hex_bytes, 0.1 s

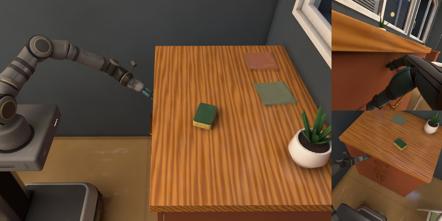R -61 846 945, 68 73 0, 40 -37 -84, 81, tips 13 -11 103, 19 86 105, 3 90 105. Camera 916, 0 71 71, 100 0 0

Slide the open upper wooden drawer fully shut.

7FF80A80E7E880D803000800800800800800800800800800
